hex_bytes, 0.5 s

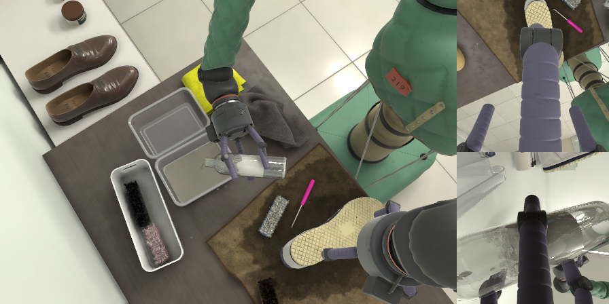R 49 817 184, 31 -2 -95, 85 46 26, 66. L 202 599 16, 0 100 0, -57 0 82, 102. Camera 1706, 0 96 27, 100 0 0

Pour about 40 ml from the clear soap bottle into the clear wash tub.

7EF7DD7F28217BE8957C8800800800800800800000
